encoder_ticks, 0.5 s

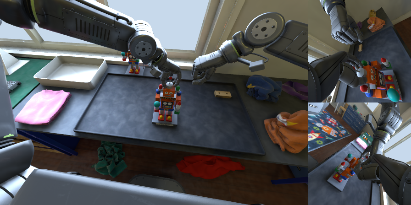R joints 105 51 -94 106 128 -62 -42, 457 -96 269, 0 9 -100, -2 100 9, 0, tips 29 55 86, 17 35 53, 4 34 53, -8 31 50, -18 32 46. L joints 133 25 -128 113 113 -28 15, 462 -3 243, 0 1 -100, -51 86 1, 26, tips 13 -21 104, 21 -60 105, 5 -60 105, -8 -35 47, -19 -35 43. Torso joints 611. Base. Camera 128 11 554, 61 9 -79, 14 -99 0
3247,2625,980,3249,3505,1344,1571,0,29,55,86,17,35,53,4,34,53,-8,31,50,-18,32,46,3563,2338,597,3333,3329,1724,2214,26,13,-21,104,21,-60,105,5,-60,105,-8,-35,47,-19,-35,43,611,0,0,2048

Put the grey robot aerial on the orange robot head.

3245,2624,979,3248,3505,1344,1570,0,30,55,86,17,35,53,5,34,54,-9,31,50,-18,31,46,3742,2063,516,3366,3146,1523,3285,27,13,-20,104,21,-60,105,5,-60,105,-8,-34,54,-18,-34,47,612,0,0,2048
